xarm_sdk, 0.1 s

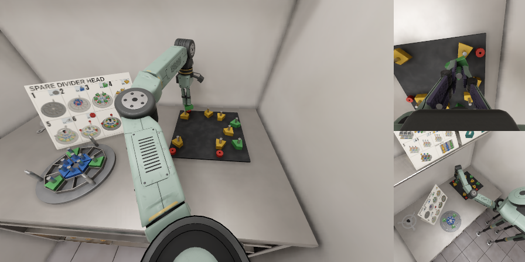R 874 35 141, 2 1 -100, 97 -23 1, 11. Base. Camera 239 -2 508, 73 -2 -68, -2 -100 0
arm.set_servo_cartesian([873.8, 34.9, 140.5, 179.2, -0.7, 77.0])
arm.set_gripper_position(78)
base.move(0.0, 0.0, 0.0)

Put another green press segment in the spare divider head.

arm.set_servo_cartesian([835.0, 75.3, 150.7, 179.8, 0.0, 78.5])
arm.set_gripper_position(48)
base.move(0.0, 0.1, 0.0)
